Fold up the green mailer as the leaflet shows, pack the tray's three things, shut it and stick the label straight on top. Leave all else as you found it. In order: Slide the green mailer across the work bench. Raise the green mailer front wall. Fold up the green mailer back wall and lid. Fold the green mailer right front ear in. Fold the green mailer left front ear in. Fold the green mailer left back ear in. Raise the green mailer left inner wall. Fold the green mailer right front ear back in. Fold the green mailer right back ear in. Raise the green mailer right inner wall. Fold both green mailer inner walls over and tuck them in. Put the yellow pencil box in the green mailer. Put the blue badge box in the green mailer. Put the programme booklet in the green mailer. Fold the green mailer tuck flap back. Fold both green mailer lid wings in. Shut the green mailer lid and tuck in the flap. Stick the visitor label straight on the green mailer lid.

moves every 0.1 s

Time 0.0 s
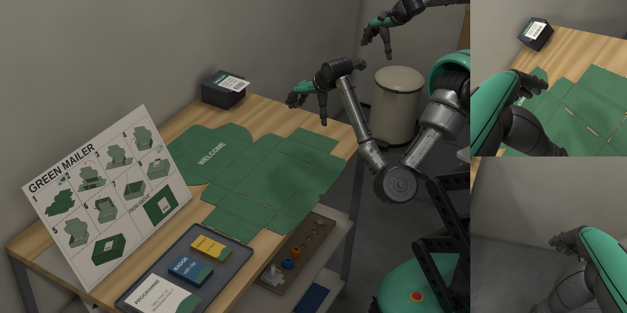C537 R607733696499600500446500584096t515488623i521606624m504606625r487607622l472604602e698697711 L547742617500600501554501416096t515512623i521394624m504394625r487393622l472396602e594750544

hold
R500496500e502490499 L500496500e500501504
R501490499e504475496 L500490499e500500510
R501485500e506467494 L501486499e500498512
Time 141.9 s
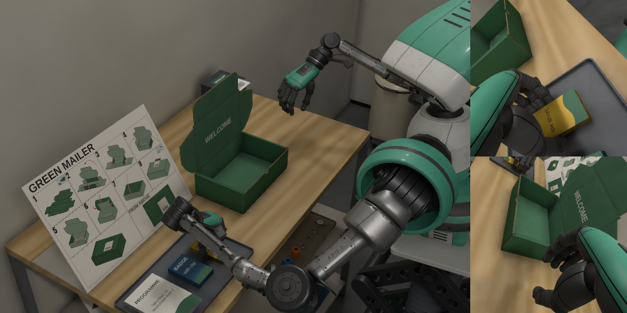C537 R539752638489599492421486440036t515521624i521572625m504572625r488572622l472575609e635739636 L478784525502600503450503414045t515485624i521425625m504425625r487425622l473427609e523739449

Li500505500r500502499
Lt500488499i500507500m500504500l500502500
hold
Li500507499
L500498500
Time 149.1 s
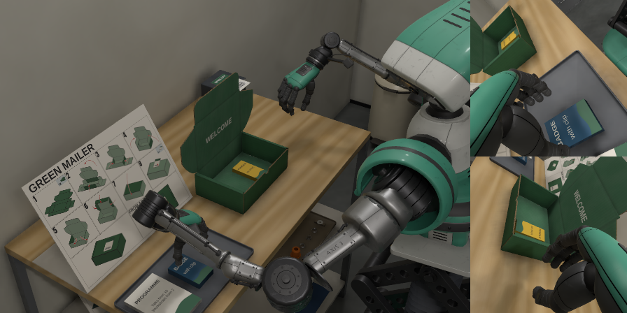C537 R540752638489599492421486440036t515521624i521572625m504572625r488572622l472575609e635740636 L466767506500600501445500416074t515498624i521409626m504409626r488408622l473410609e519730445

L499532500502497498500
L499532500502497499500
L500528500
L501524500
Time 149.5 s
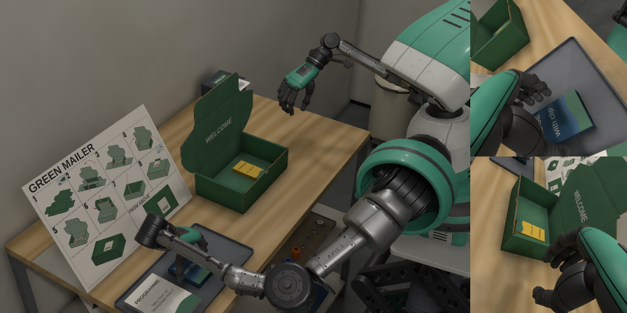C537 R539753638489599492421486440036t515521624i521572625m504572625r488572622l472575609e635740636 L466780506502600503449503414074t515498624i521409626m504409626r488408622l473410609e521734446

L501517500
L500508500
hold
L500500500m500499500
Lt500495500i500505500m500506500r500505500l499504500
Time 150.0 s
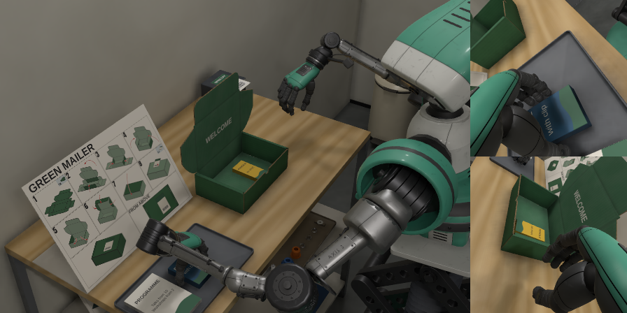C537 R540752638489599492421486440036t515521624i521572625m504572625r488572622l472575609e635740636 L466785506501600503449503414075t515498624i521409626m504409625r488408622l473410609e521736446

Lt500489500i500510500m500511500r500511500l499510500
Lt500488500i500511500m500512500r500512500
Lt500498500i500501500m500502500r500505500l500501499
Lt500496500i500501500m500500499r500503500l500498499
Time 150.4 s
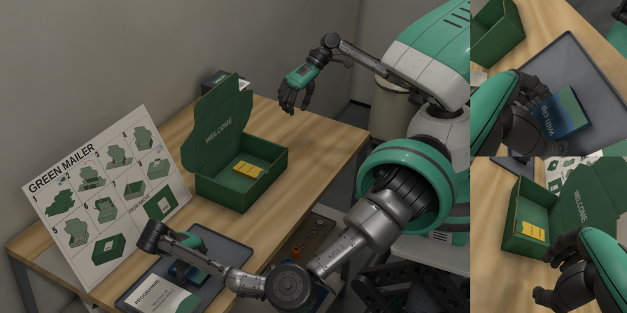C537 R540752638489599492421486440036t515521624i521572625m504572625r488572622l472575609e635740636 L466784506501600503449503414059t515491625i521417626m504417626r488418622l473418610e521736446

Lt500491500i500502500r500501500l500499500
Lt500488499i500505499m500502499
Lr500502500
Lt500488499i500506500m500505500l500503500
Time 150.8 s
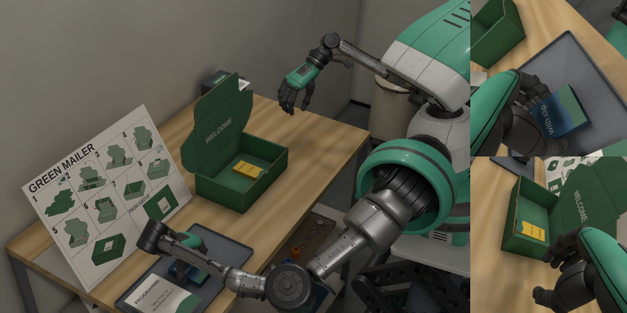C537 R539752638489599492421486440036t515521624i521572625m504572625r488572622l472575609e635740636 L466785506501600502449503414056t516488624i521418625m504417625r487418622l472419609e521736446

Li499507500
hold
Lt500488499
hold
L500493500
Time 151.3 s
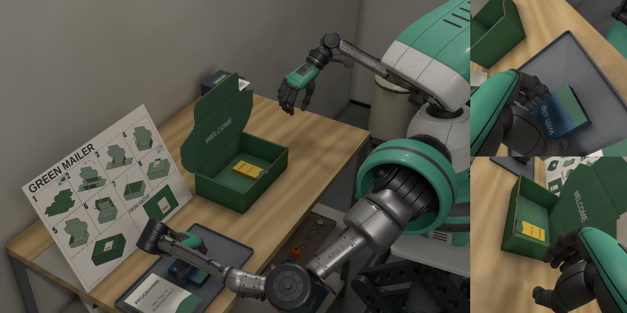C537 R540752638489599492421486440036t515521624i521572625m504572625r488572622l472575609e635740636 L466784506501600503449503414055t516489624i521419625m504418625r487418622l473421609e521736446

L500479500
L500468504
L502467512
L505472526e492494510
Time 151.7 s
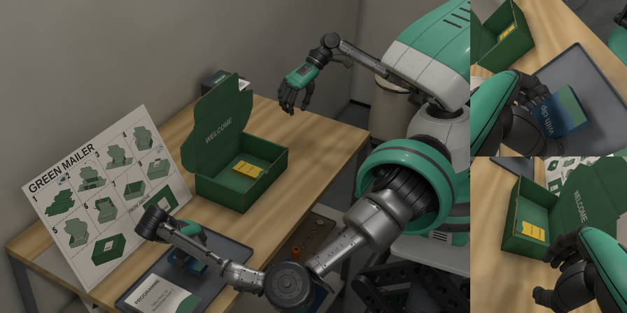C537 R540752638489599492421486440036t515521624i521572625m504572625r488572622l472575609e635740636 L466774509501600503449503414055t516488624i521419625m503418625r487418622l473421609e520733446

L507477542499501500500
L509481554499502501500
L511483561499502501500
L513484564499502501500
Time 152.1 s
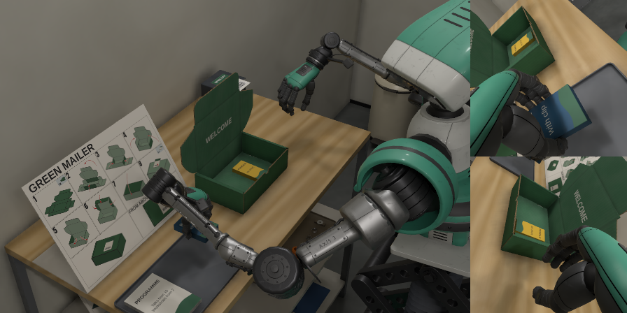C537 R539753638489599492421486440036t515521624i521572625m504572625r488572622l472575609e635739636 L470765530501600501447502415055t516488624i521419625m503418625r487418622l473421609e515734458

L514485564
L517488563500501501500
L522492562500501502500
L526496560t499488499i501506500
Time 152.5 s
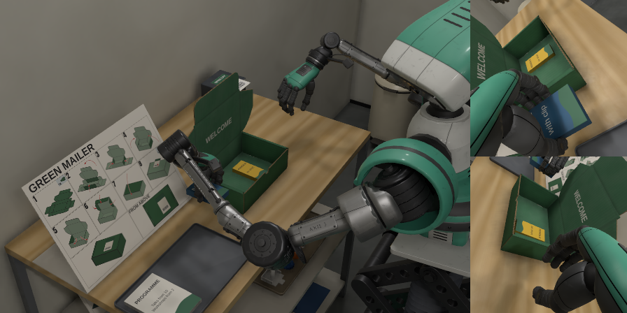C537 R539752638489599492421486440036t515521624i521572625m504572625r488572622l472575609e635739636 L476761553501600500445500416055t516488624i521419625m503418625r487418622l473421609e511734477

L530498558e500500536
L530502554e503500533
L528508548e505503531
L523516538e507505524
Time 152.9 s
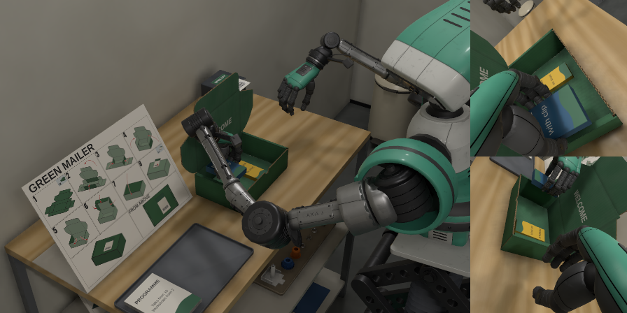C537 R539752638489599492421486440036t515521624i521572625m504572625r488572622l472575609e635739636 L489762580500600499445500416055t515489624i522419626m504418625r487418622l473421609e512734493

L516525525
L509530514
L505534506501501500500
L502532502
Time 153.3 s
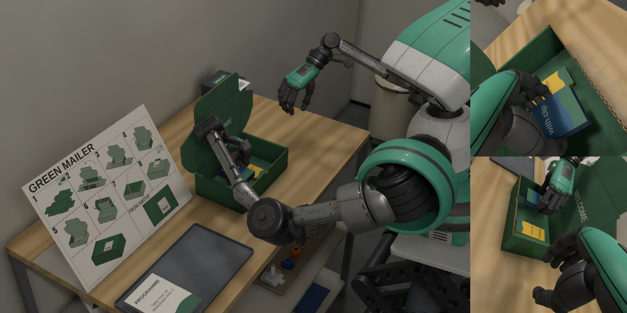C537 R539752638489599492421486440036t515521624i521572625m504572625r488572622l472575609e635740636 L494772588500600499445500416055t515489624i522419626m504418625r487418622l473421609e515738497

L501528501
L500521500
L500515500
L500508500
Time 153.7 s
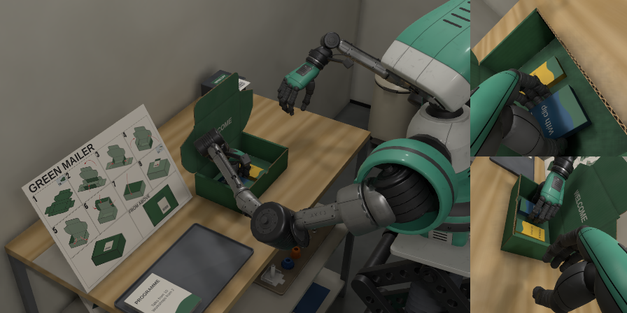C537 R539752638489599492421486440036t515521624i521572625m504572625r488572622l472575609e635740636 L494784588500600500445500417055t515489624i522419626m504418625r487418622l473421609e517741498

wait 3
Lt500494500i500503500m500502500r500501500
Lt499500500i500501500m500501500r500501500
Lt500501500i500499500m500499500r500499500l500499500
Lt500501500i500498500m500498500r500498500l500498500
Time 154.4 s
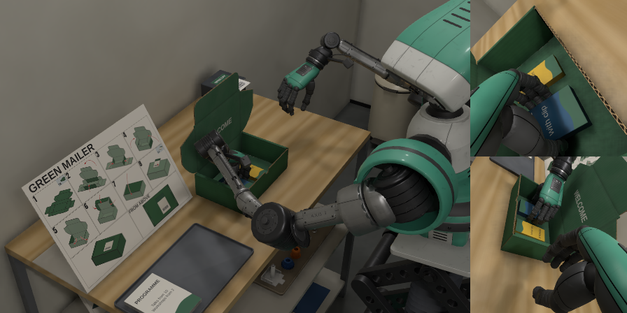C537 R539752638489599492421486440036t515521624i521572625m504572625r488572622l472575609e635740636 L494785588500600500445500417058t515491625i522418626m504418625r487418622l473421609e518741498

Lt500501500i500497500m500497500r500497500l500497500
Lt500502500i500497500m500497500r500497500l500496500
Lt500506500i500494500m500494500r500493500l500489499
Lt500505500l500490499
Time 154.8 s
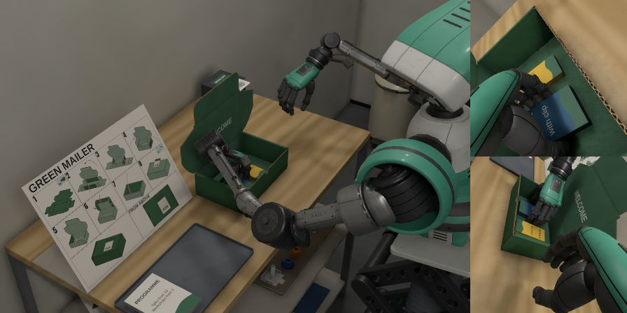C537 R539752638489599492421486440036t515521624i521572625m504572625r488572622l472575609e635740636 L494785588500600500445500417067t515494625i522413626m503413625r487412622l472412609e518741498

Ll500493499
hold
L501491500i499499500
L501474500
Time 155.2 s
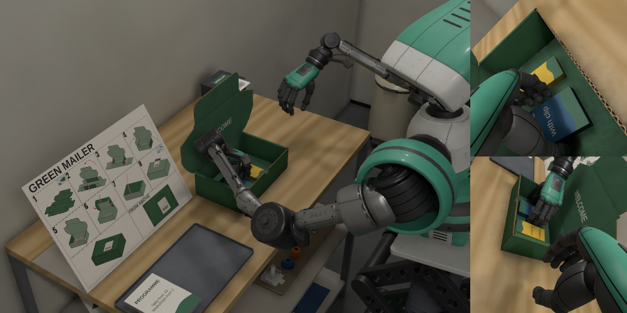C537 R539753638489599492421486440036t515521624i521572625m504572625r488572622l472575609e635740636 L494782588500600500445500417071t515496625i521410626m503411625r487410622l472408608e517741498

L500460499
L499456499
L496461493500499500500
L490470483
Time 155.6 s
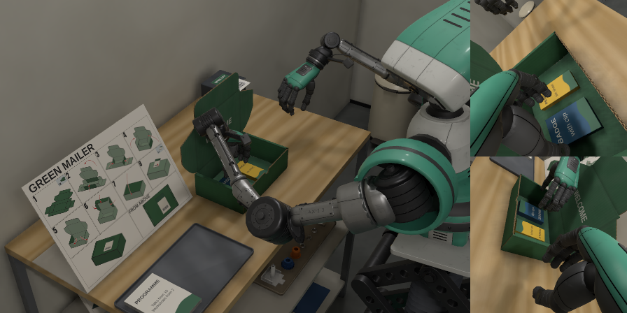C537 R540752638489599492421486440036t515521624i521572625m504572625r488572622l472575609e635739636 L493765586500600500445500416071t515497625i521410626m503410625r487410622l472408608e514736497

L482481468
L475491455
L471497447
L470499445
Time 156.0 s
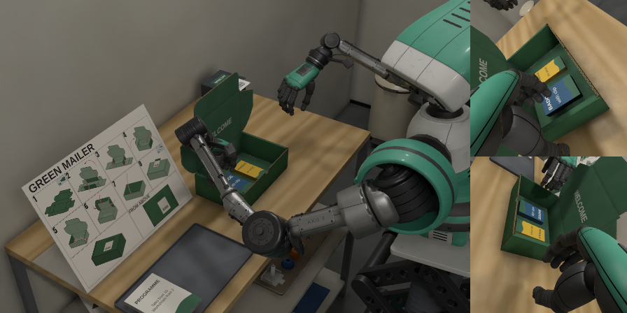C537 R539752638489599492421486440036t515521624i521572625m504572625r488572622l472575609e635740636 L482761567499600501445500416071t515497625i521410626m503410625r487410622l472408608e512735485

L472500444499500499500t500501500i500499500m501498500r500498500l500499499e497494465
L475500444e499493464
L477501442t500504500i500496500m500495500r500496500l500496498
L480503441
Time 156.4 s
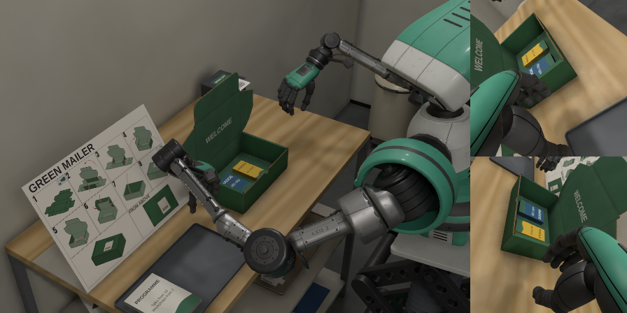C537 R540753638489599492421486440036t515521624i521572625m504572625r488572622l472575609e635739636 L472762543500600501445500416077t515499625i521407626m504407625r487407622l473409609e512733469

L482504440t500506500i500494500m500495500r500495500l500494498
L483504440l499494498
L484504440499500499500t500505500i500495500m500495500r500494500l499494497
L484504440t500504500m500496500l499494497
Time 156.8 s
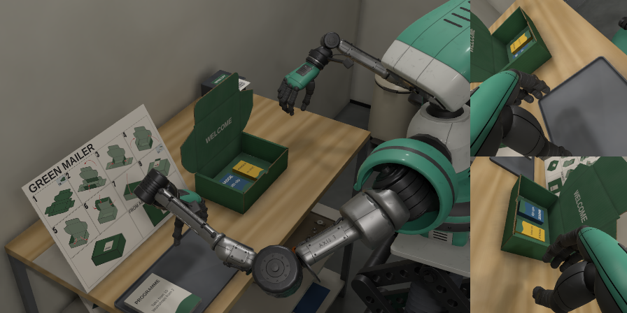C537 R539752638489599492421486440036t515521624i521572625m504572625r488572622l472575609e635739636 L465763517500600501445500416089t515505625i521401626m504402625r487401622l472403606e515731455

L483504440t500505499i500495499m500494500r500494499l499494497
L483504440
L483504440t500505499i500495499m500494500r500495500l500497498
L483504440i500496499r500496500l500497498
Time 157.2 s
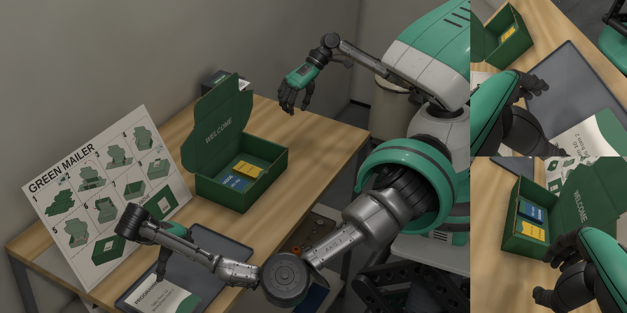C537 R539752638489599492421486440036t515521624i521572625m504572625r488572622l472575609e635739636 L457765491499600501445500416096t515510623i521396625m504395626r487395622l472398603e518727446

L487503453l500498499
L494501477499500499500l501500500
Ll500501500
Ll500499500
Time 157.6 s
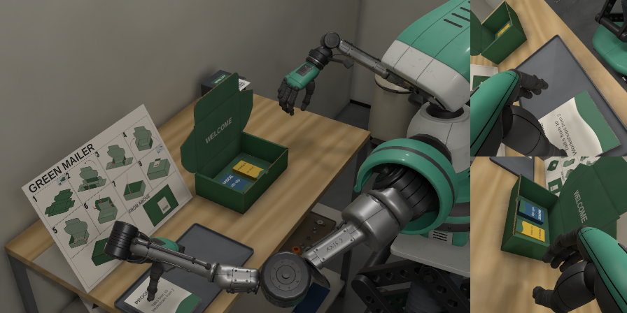C537 R539752638489599492421486440036t515521624i521572625m504572625r488572622l472575609e635739636 L455766482500600500445500416096t515512623i521394624m504394625r487393622l472397603e518725444

Ll500499500
Ll500501501
Ll500501500
Lt501503499i500496498m500498499
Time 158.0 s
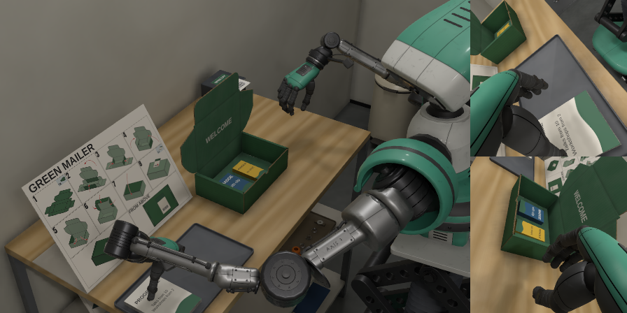C537 R539752638489599492421486440036t515521624i521572625m504572625r488572622l472575609e635739636 L455766482500600500445500416096t515512623i521394624m504394625r487393622l472398604e517725444

Lt500511495i500488494m500492495r500495498l499496498
Lt500518490i500480487m500485491r501489494l499492495
Lt500519487i500480486m500484489r500480487l498483488
Lt500514488i500487489m500484488r501485489l498482485
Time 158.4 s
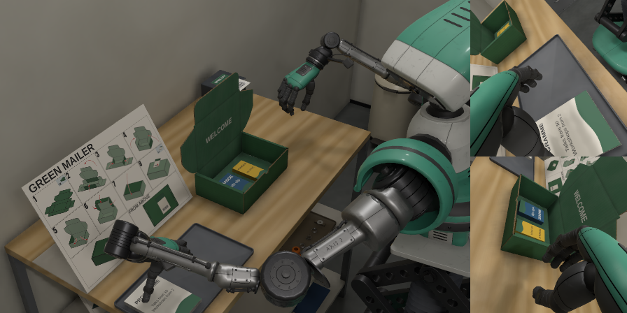C537 R539752638489599492421486440036t515521624i521572625m504572625r488572622l472575609e635739636 L455766482500600500445500416096t515529614i521377614m504380617r488382616l472391599e517725444

Li500493492m500489491l499487488
Lt500503496r500494494
Li500498498l499496495
Lt500497503i500503503m500504503r500504503l501504503
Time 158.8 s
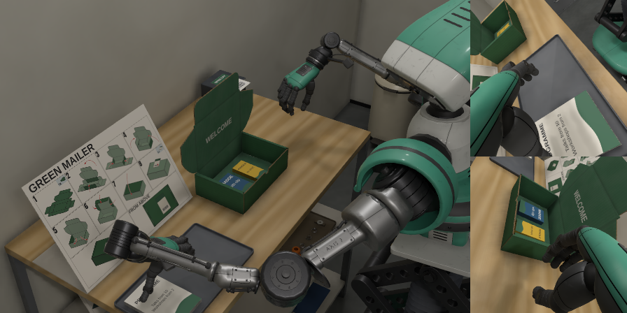C537 R539752638489599492421486440036t515521624i521572625m504572625r488572622l472575609e635739636 L455766482500600500445500416096t515536606i521371607m504370608r488371606l471380589e517725444

L501504499501500500500t500491508i500509508m500510508r500512509l501505505
L501509499t500488510i500512510m500512510r500512509l501506505
L500512499t500489508i500511508m500511508r500505504l500503503
L500512500501500499500t500493504i500506504m500505504r500503503
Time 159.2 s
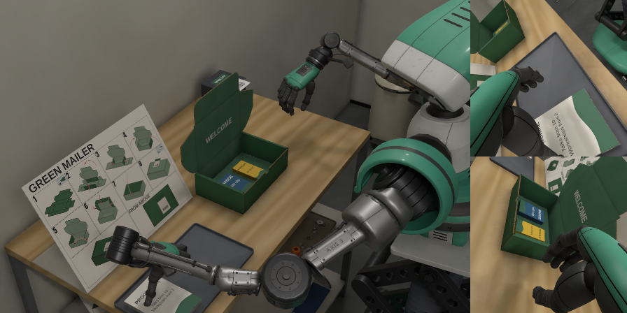C537 R539752638489599492421486440036t515521624i521572625m504572625r488572622l472575609e635739636 L455770482500600501445501416096t515524617i521383617m504383619r488382615l472388597e518726444

L501512500t500499501i500502501m500501500r500502502
L501511499t500498500i500506502m500503500
L501511499501500500500t500503498i500501501m500502501
L501512500t500499500m500501501
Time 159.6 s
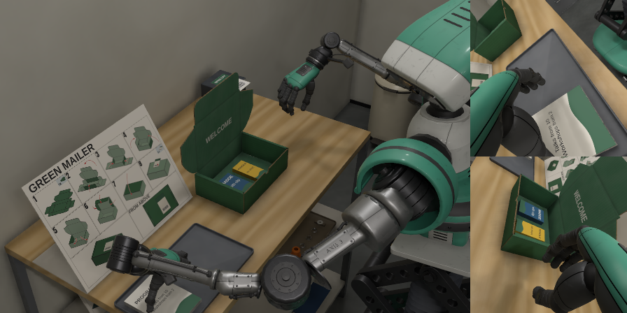C537 R539752638489599492421486440036t515521624i521572625m504572625r488572622l472575609e635739636 L456775482501600502445503416096t515523617i521386619m504385620r488384616l472387596e518728445

L501516500501501499500t500494502i501500500
L500518500t500484506i500507503m500503501
L500520500t500499500i500501500m500499500
L500521500t500505498i500498499m500499500
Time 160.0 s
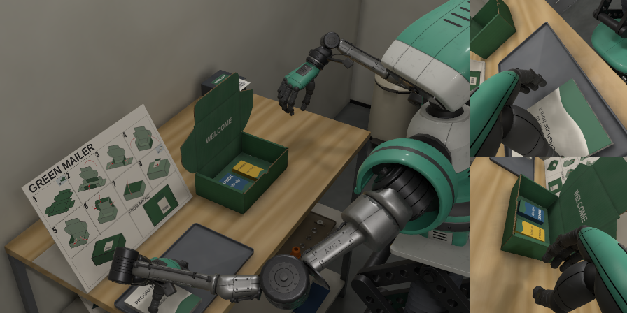C537 R539753638489599492421486440036t515521624i521572625m504572625r488572622l472575609e635739636 L456783482502600503445504417096t515515620i521389620m504385620r488384616l472387596e518730447

L500514500
Lt501504498
Lt502503499i500499500
Lt500500501i500501501m500503502r500504502l500502502
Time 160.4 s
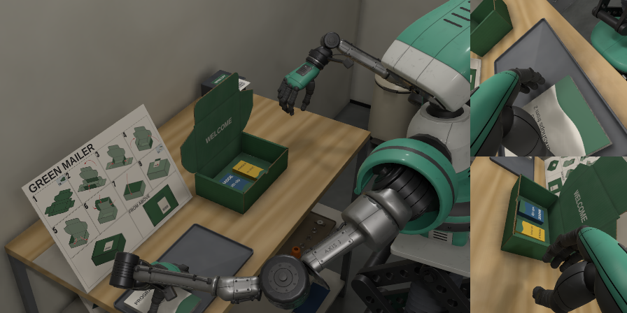C537 R539752638489599492421486440036t515521624i521572625m504572625r488572622l472575609e635739636 L456785482502600503445503417096t516521618i521385619m504384620r488384617l472387596e518731448

Lt499493505i500507505m500509505r500509505l500508505
Lt499490505i500511506m500512505r500513505l500510507
Lt500490504i500513505m500513503r500512503l500509506
Lt500496501i500502500m500498499r500503501l500503502
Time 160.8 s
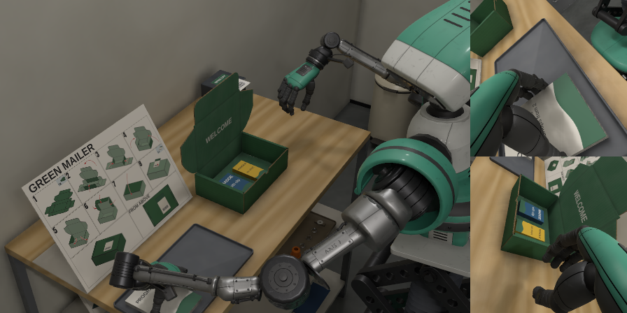C537 R540752638489599492421486440036t515521624i521572625m504572625r488572622l472575609e635739636 L456785482502600503445504417096t515514622i521395624m504396625r488397621l472398603e518731448

Lt500489502i500503500m500498499
Lt500477504i500508502m500499500
Lt500473503i499513503m500505500r500503501
Li499515504r500506501
Lt501470504i499523506m500512502l500502501
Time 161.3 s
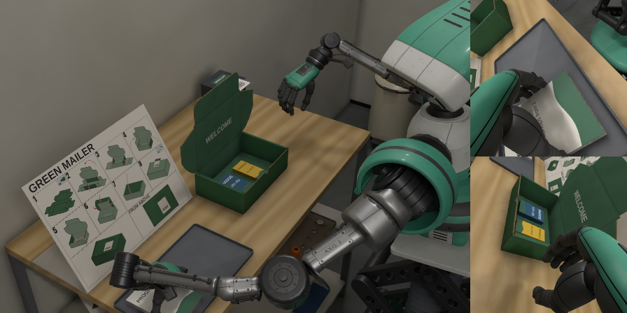C537 R539752638489599492421486440036t515521624i521572625m504572625r488572622l472575609e635739636 L456785482502600503445503417096t515509623i521393623m504393624r488394621l473399604e518731448

Ll500503501
Lt500470504r500506501
Lt500471504i500521504m500509501
R499497499500501500500 L500500499e500497496
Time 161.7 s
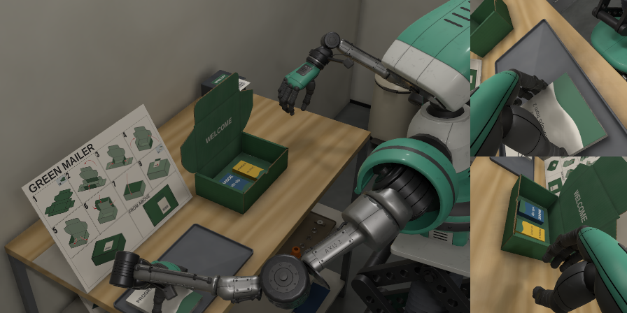C537 R540752638488599492421486440036t515521624i521572625m504572625r488572622l472575609e635739636 L456785482502600503445503417096t515511623i521395624m504396625r487396622l473405607e518731448

R495485496499509501500 L500488499t500468504i500520504
R491472494499518503500 L500475500
R490464492499522504500 L503468506501497501500
R490464492499522505500 L507470513500494501500
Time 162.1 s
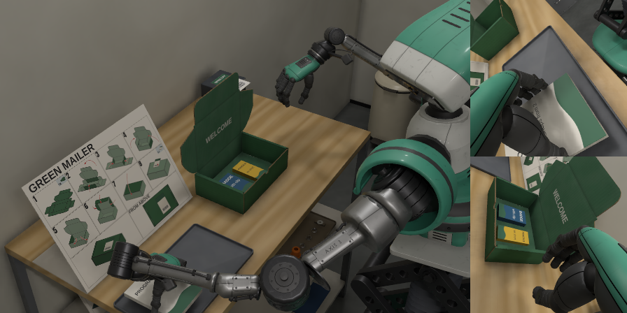C537 R536743636484598493411483458036t515521624i521572625m504572625r488572622l472575609e637738637 L456777483501600503446503416096t515511623i521395624m504396625r487397622l473405607e519728444

R490465492499522505500 L512476525500490500500
R488466492499522504500 L515481537500485500500
R484467491499521504500 L519484546499482500500
R479469489499520504500t500501500l500499500 L522485551500480501500
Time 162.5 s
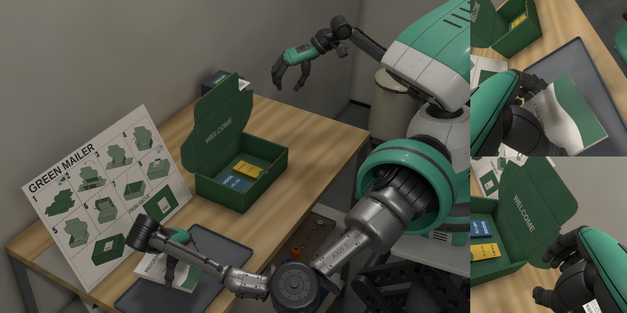C537 R531728633476597498404476488036t515521624i521572625m504572625r488572622l472575609e634735639 L462768497501600501463502407096t515511623i521395624m504396625r487397622l473405607e522727439

R471472486500519503500i500499500 L523486553500479501500
R463475483501518502500m500499500r500499500l500498500 L523486553500478501500e503497495
R457477482502517502500t500504500 L521486553501478501500
R455479481502517502500t500501500i500499500m500498500r500498500 L521486553501478501500
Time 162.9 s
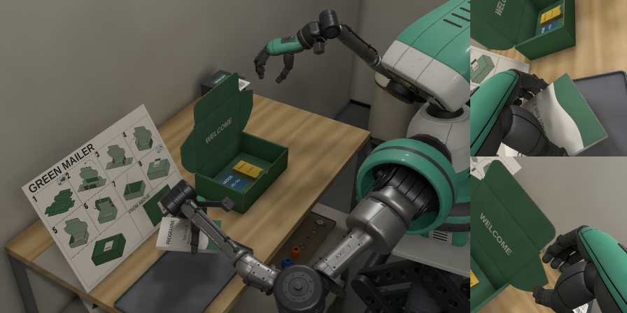C537 R516717626473596506405473514034t515523624i521571625m504571625r488572622l472573609e615731637 L471762519500600500494500400096t515511623i521395624m504396625r487397622l473405607e524727437

R454479480502516502500t500503500i500499500l500499500 L522487554500479501500
R454479481502516502500t500507498i500496499m500497499l500499500 L522488554500479501500
R454480481502516502500t500501500i500501500m500499500 L521491554501478501500
R458482482502515501500t500498500i500499500 L521493554501478501500
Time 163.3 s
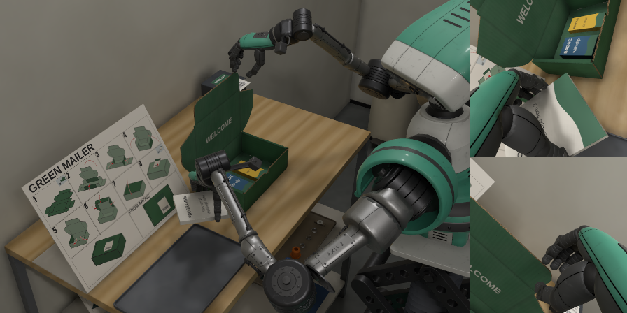C537 R499709620473596513410471533027t515528623i521569625m504569625r488570622l472573609e593722629 L479758539500600499521499402096t515511623i521395624m504396625r487397622l473405607e520732446

R474489488502509501500 L521496554501478501500
R491496496 L521497555501478502500t499467504m501507501r501505501
L521498556501478502500
L521499556501478501500
